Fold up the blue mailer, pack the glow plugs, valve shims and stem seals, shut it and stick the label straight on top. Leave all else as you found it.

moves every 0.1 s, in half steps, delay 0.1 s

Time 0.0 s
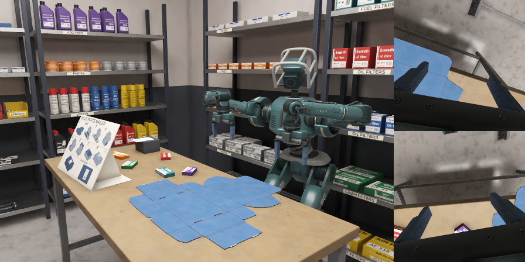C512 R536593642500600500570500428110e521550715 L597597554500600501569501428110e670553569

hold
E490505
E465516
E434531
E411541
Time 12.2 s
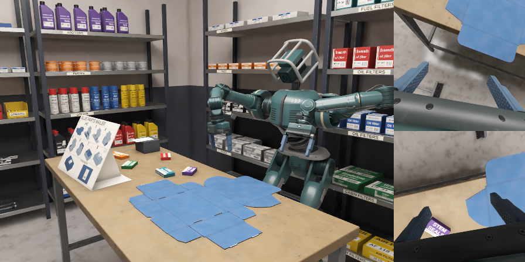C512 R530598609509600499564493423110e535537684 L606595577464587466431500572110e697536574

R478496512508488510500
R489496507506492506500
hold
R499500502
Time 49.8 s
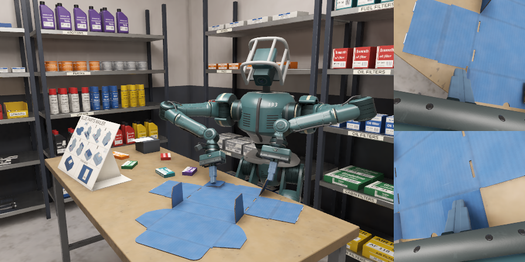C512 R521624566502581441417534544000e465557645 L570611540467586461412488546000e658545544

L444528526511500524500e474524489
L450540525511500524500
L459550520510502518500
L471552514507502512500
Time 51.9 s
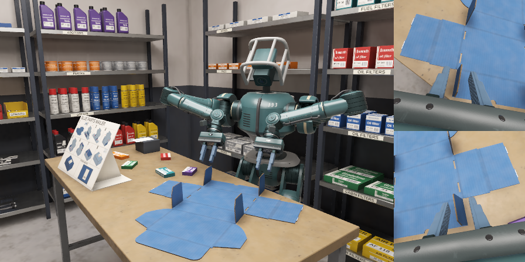C512 R514602575471576442411502546036e469538644 L567602545468576443412498547036e647538544

hold
hold
L500500500500500500500
R500504500 L500502500
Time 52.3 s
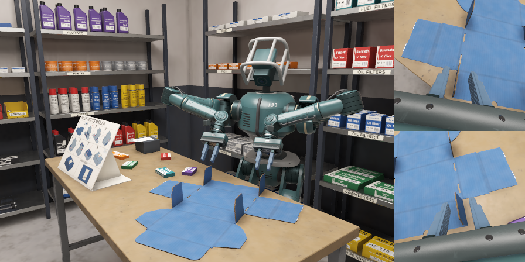C512 R514602575468574441412500547036e469538643 L567602546469574441412500547036e646538544

R503512496502500504500 L500512500501500502500
R505524493505498509500 L500526500503500505500
R506540490507498512500 L500542500504498507500e502522492
R503550489508498514500 L499550498504498507500
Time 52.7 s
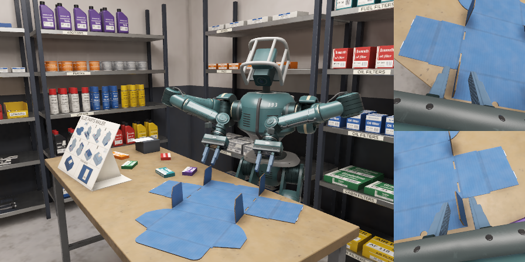C512 R515607573465574443412494546036e472540637 L567607546467574442411496546036e646541543

R498548492505500509500 L497548499503500505500
R495540496e511518478 L497540499
R496532497501500502500e506512485 L497530499
R497520499 L497518499
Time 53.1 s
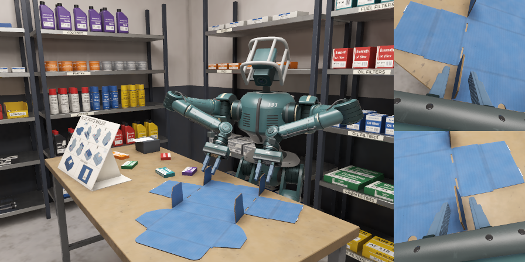C512 R515616572462574445412489546036e474544632 L566616545465574443411494546036e645546541

R498510501500500500500 L500510500
hold
R500500500
hold
R500500500500500500464 L500500500500500500464
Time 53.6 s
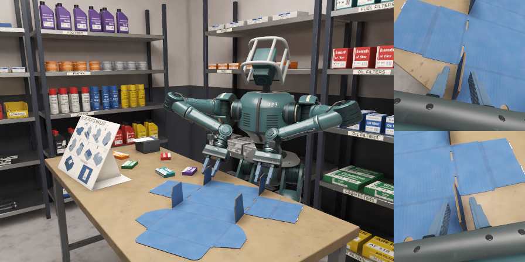C512 R514617572462574445412489546036e474545631 L566617545465574443411494546036e645547541

hold
hold
hold
hold
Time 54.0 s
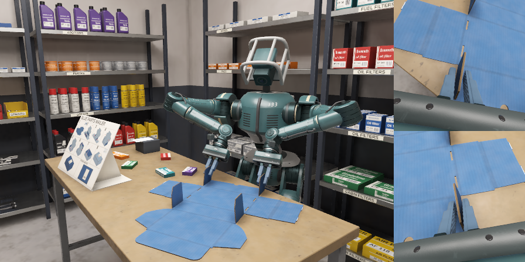C512 R514617572462574445412489546004e474545631 L566617545465574443411494546007e645547541

hold
hold
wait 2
R500498496505500493500 L496498497507500496500
R497496495511500487500 L497496495513500491500
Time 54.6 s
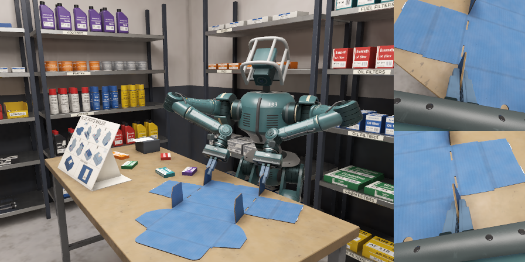C512 R514617572462574445412488546002e473544632 L566617545465575443411494546002e645547541

R495496491518502483500 L495496491522500486500
R495494491524502478500 L495496487527500483500
R494496489525504475500 L495496487528500480500
R495496491527504474500 L496496489530500479500e493480504
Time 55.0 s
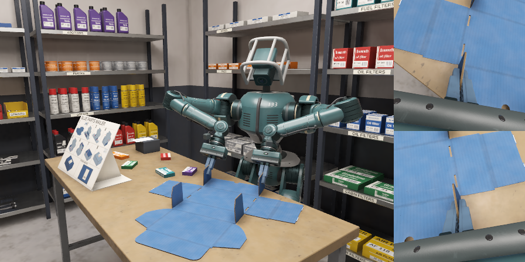C512 R513616571472586457411494545002e471542636 L565616543474586456411497546002e645543542

R498498492528504476500 L498498488530502479500e484484504
R498498492528506476500 L498498488530502479500
R498500492530504479500 L499500489531500481500
R498500492531502481500 L498500492532500483500
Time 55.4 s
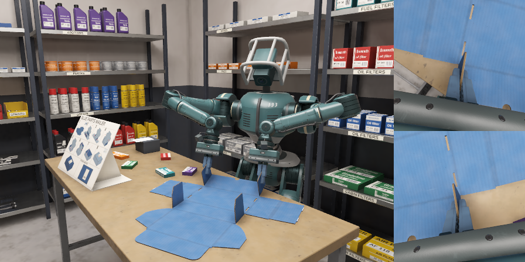C512 R512615569487596476412500547002e471543636 L564615540487596475412500548002e642541542

R499502494532502483500 L500502491532500483500
R499502494532502483500 L498502492531500481500
R499504494530502484500 L498504492529498482500
R497506495530502484500 L496504493530498484500
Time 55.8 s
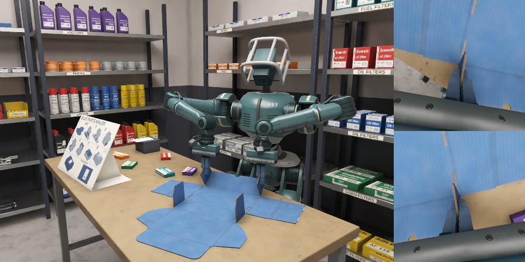C512 R512614567499600498412500548002e474545630 L563614539499600497413500549002e637544542

R496506493532502483500 L496506493532498483500
R496508493532500483500 L496508493531498481500
R495510491532500483500 L495508491531498481500
R495510491530502484500 L495508491530498484500
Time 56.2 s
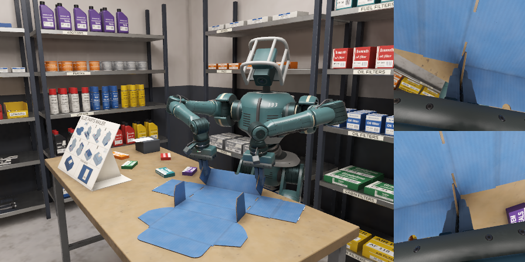C512 R511615565511597520412500548002e479550623 L563615537511597520413500549002e627549541

R496510493525502487500 L496508493525498487500
R497508495519500492500 L495508496518498490500
R499508498510500497500
R500506500
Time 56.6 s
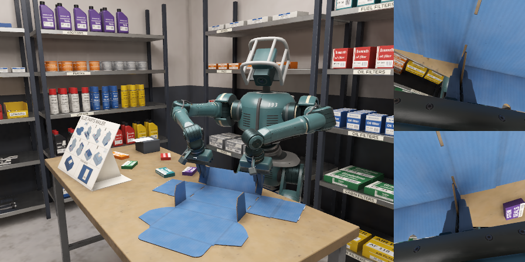C512 R510616564519591535412500548002e484554617 L562616535519591536413500549002e620553542

L500504500499500498500
hold
L500504500500498500500
hold
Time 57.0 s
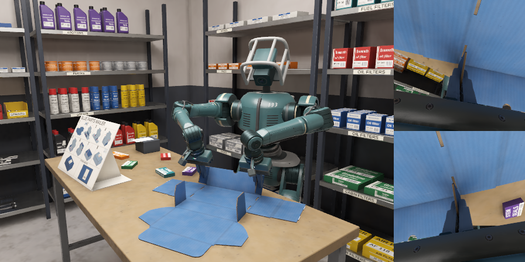C512 R510616564520591536412500548002e484554617 L562616535520591536413500549002e620553542

hold
R500506500500502500534 L500504500499500498534
hold
R498502501
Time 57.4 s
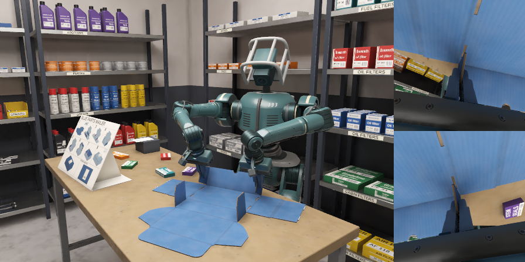C512 R511616563520591536412500548012e484554617 L562616535520591536413500549013e620553542

hold
hold
hold
R499498498 L499496498
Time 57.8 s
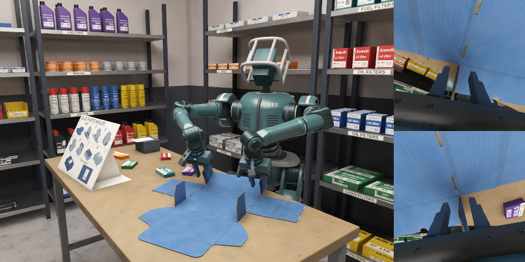C512 R510616564520591535412500548036e484554617 L562616535520591535413500549036e620553542

R495478491 L496482493
R489456481498500501500 L490464485
R480436463489500506500 L483444473496500505500
R471430447477500512500e516450496 L480436463486500508500
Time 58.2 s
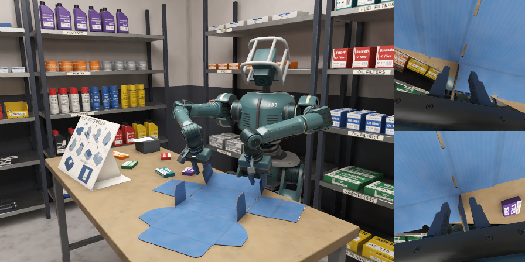C512 R509610561519592534413500548036e486550616 L560611533520592535413500549036e617550543

R463440436464500522500 L475442450474500514500
R458460427455500527500 L469456444465500519500
R452486417454500525500 L464468433463500520500
R446502406458500523500 L460474426465500519500
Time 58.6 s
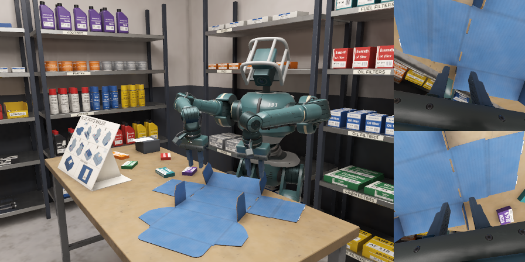C512 R501599546504600508413500548036e487542616 L555600522509598516412500548036e618543545

R451512411467500518500 L462484430475500513500
R459514425475500513500 L467492440486500508500
R470512446482500510500 L476498456
R480510463489500508500 L483498473496500502500
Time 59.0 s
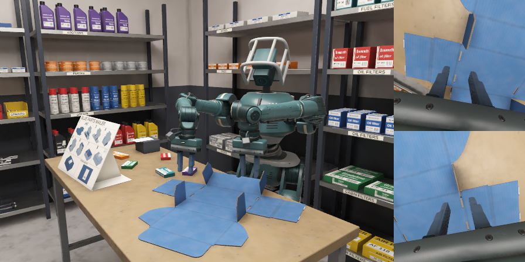C512 R491601529493599486413500549036e492545612 L547597508501600501412500548036e610544547

R490506482 L492500489
R497502495496500502500 L498500496
hold
hold
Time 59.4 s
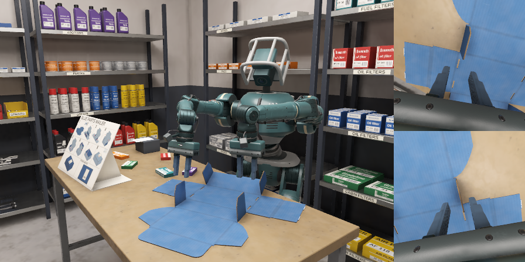C512 R490602526490598482413500549036e492546611 L545597506500600500412500548036e608544548

R498514496499500498500 L491504500495490491500
R494528494498498496500 L484508500492482486500
R491546491497498495500 L486506503493486488500
R492552489 L496502500
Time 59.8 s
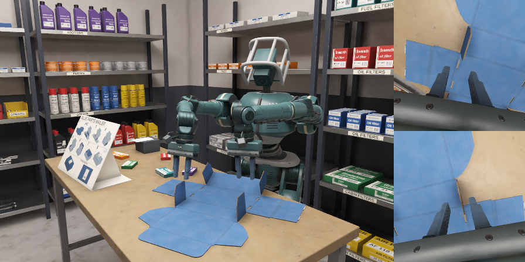C512 R489606525492598481412502548036e492549611 L543598506507600497409507541036e601546551

R496552489499500498500
R497544490
R496534493
R498522496
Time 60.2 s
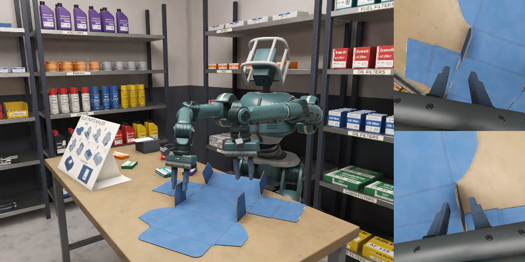C512 R488616523493598480412504548036e494555608 L543598506508600496409509540036e600546551

R499510498
R500504500
hold
hold
